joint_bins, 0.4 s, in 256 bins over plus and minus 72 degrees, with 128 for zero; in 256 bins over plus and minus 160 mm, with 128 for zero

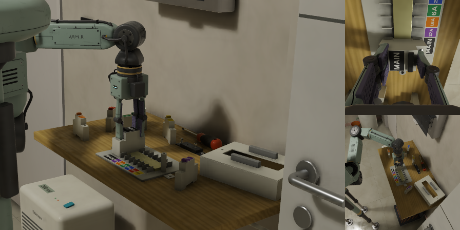R joints -54 109 74 122 -114 -93 39, 596 -79 69, 0 0 -100, -93 36 0, 43. Torso joints 617. Base. Camera -564 -897 543, 82 49 -29, 52 -85 3

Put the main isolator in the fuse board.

128 128 128 128 128 128 128 124 128 128 128 128
